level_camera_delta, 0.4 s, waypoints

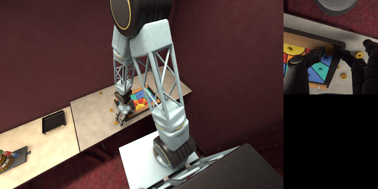R -108 789 414, 1 100 0, -74 1 -67, 21, tips 0 -26 175, 30 94 176, 0 19 177, -30 95 176. Base. Head -24 52. Camera 1705, 0 79 62, 100 0 0

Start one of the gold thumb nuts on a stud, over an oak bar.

R500501503500609500485t500519493i500500500m500472487r500500500 B500500500
